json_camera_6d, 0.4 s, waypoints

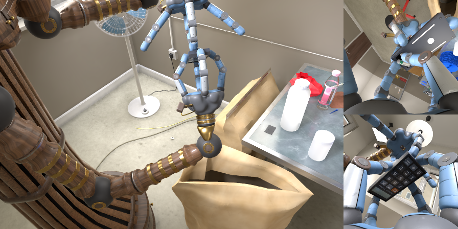R 83 -179 797, -13 -99 -10, 99 -13 -3, 55, tips 0 -39 178, 58 1 178, 0 36 179, -96 1 180. L 64 -207 761, 16 98 7, 1 -7 100, 12, tips 0 16 179, 146 0 158, 0 -16 179, -146 0 158. Camera 933, -11 -71 -69
{"right": {"position": [0.083, -0.179, 0.797], "rotation": [-0.012, 0.102, -0.995, 0.991, -0.129, -0.025], "gripper": 0.055, "thumb": [0.000, -0.039, 0.178], "index": [0.058, 0.001, 0.178], "middle": [0.000, 0.036, 0.179], "ring": [-0.096, 0.001, 0.180]}, "left": {"position": [0.064, -0.207, 0.761], "rotation": [-0.987, 0.157, 0.018, 0.007, -0.074, 0.997], "gripper": 0.012, "thumb": [0.000, 0.016, 0.179], "index": [0.146, 0.000, 0.158], "middle": [0.000, -0.016, 0.179], "ring": [-0.146, 0.000, 0.158]}}

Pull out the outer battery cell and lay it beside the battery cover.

{"right": {"position": [0.084, -0.179, 0.797], "rotation": [-0.012, 0.102, -0.995, 0.991, -0.129, -0.025], "gripper": 0.040, "thumb": [-0.001, -0.013, 0.165], "index": [0.013, 0.003, 0.160], "middle": [0.002, -0.009, 0.150], "ring": [-0.043, 0.003, 0.178]}, "left": {"position": [0.064, -0.206, 0.758], "rotation": [-0.987, 0.157, 0.019, 0.007, -0.075, 0.997], "gripper": 0.000, "thumb": [0.000, 0.007, 0.177], "index": [0.146, 0.000, 0.158], "middle": [0.000, -0.006, 0.175], "ring": [-0.146, 0.000, 0.159]}}
